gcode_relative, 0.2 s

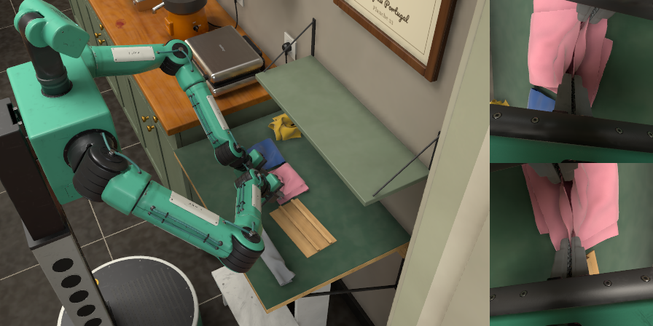R 626 -151 19, 61 14 -78, 79 -1 62, 3. L 624 -64 30, 61 -14 -78, -79 0 -62, 2. Base. Camera 25 -1251 1504, 28 63 -72, 89 -45 -5

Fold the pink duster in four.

T1 G91 G1 X-0.1 Y0.6 Z0.3 A0.0 B0.0 C0.0 S0.0
T2 G91 G1 X-0.3 Y0.5 Z0.0 A0.0 B0.0 C0.0 S0.0
